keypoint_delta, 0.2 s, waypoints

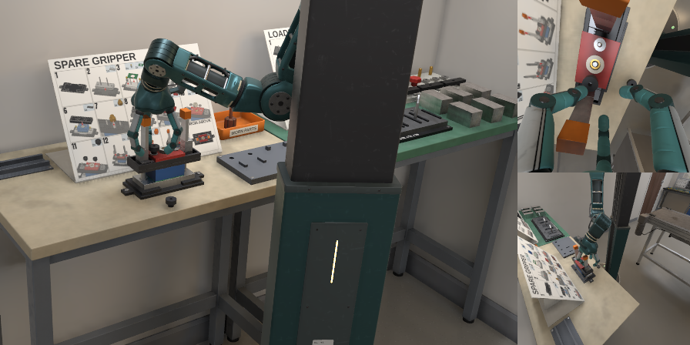R -193 697 1598, 0 100 0, 37 0 -93, 56, tips 0 -37 153, 31 18 153, -31 18 153. Base. Camera 821, 3 42 91, 100 -8 0

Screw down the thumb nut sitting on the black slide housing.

R502508502501500499501500499t500501500i500500500m500500500 B500500500
